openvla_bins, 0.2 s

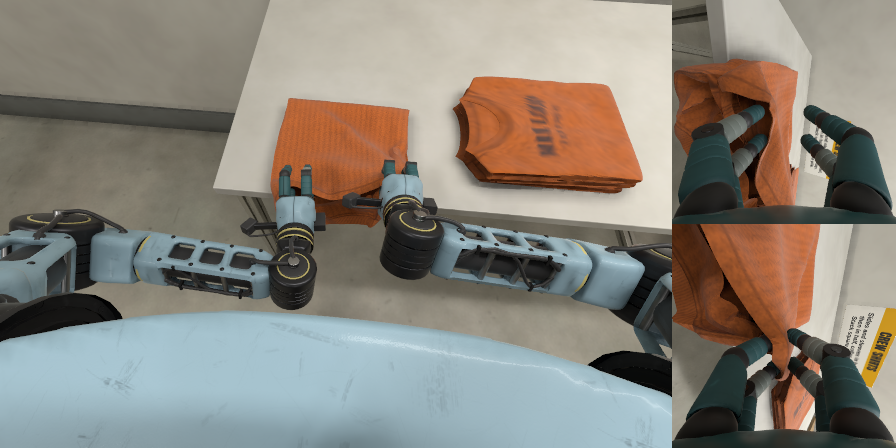R 110 -86 574, 8 -50 86, 6 -86 -51, 1, tips 18 -7 133, 19 10 133, -19 10 133, -19 -7 133. L -71 -80 594, -4 -72 69, -1 -69 -72, 40, tips 19 28 131, 19 -28 131, -19 -27 131, -19 27 131. Base. Head 6 66. Camera 1392, 0 -41 -91

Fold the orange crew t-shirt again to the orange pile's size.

128 128 128 128 128 128 0 128 128 128 128 128 128 128 128 128 128 128 128 127 130 130 126 129 130 92 128 128 128 128 128 128 128 128 128 128 128 128 128 128 128 128 128
